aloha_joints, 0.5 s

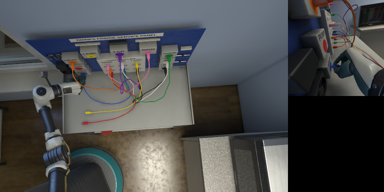R joints 34 -1 47 -65 -86 151, 558 -392 94, 48 -54 -69, -62 -76 17, 0, tips 8 39 122, 16 57 126, 7 45 63, -10 43 56, -22 41 51. Torso joints 440. Base. Camera 142 -557 1270, 16 -7 -98, -41 -91 0
[0.590, -0.014, 0.815, -1.128, -1.496, 2.627, 0.00, 0.008, 0.039, 0.122, 0.016, 0.057, 0.126, 0.007, 0.045, 0.063, -0.010, 0.043, 0.056, -0.022, 0.041, 0.051, 0.440, 0.000, 0.000, 0.000]

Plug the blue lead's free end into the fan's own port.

[0.578, -0.008, 0.835, -1.116, -1.468, 2.613, 0.00, 0.019, 0.069, 0.107, 0.023, 0.024, 0.107, 0.006, 0.045, 0.062, -0.011, 0.042, 0.056, -0.022, 0.042, 0.051, 0.440, 0.000, 0.000, 0.001]
